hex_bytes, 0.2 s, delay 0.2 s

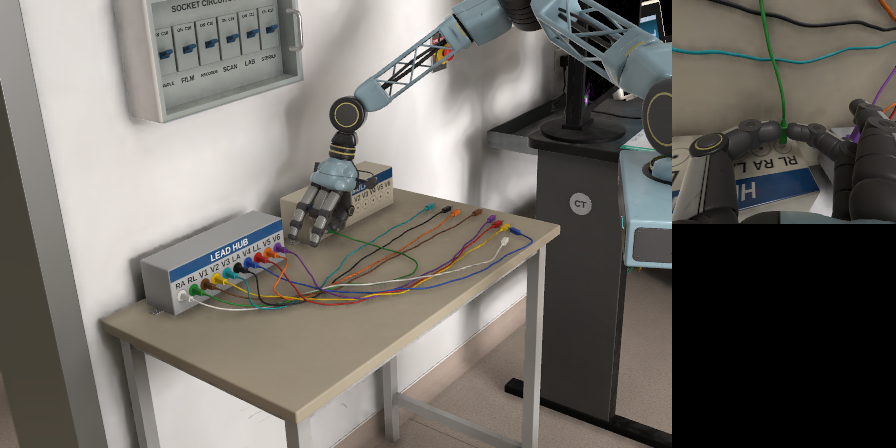R -64 764 1797, -23 96 -18, -54 -28 -80, 5, tips 0 -15 158, 30 94 177, 0 12 159, -30 95 176. Base. Camera 799, -2 38 92, 100 6 0

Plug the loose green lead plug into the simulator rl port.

7DD7F57FF800800800FFF800800800800800800800800800800800800800800800
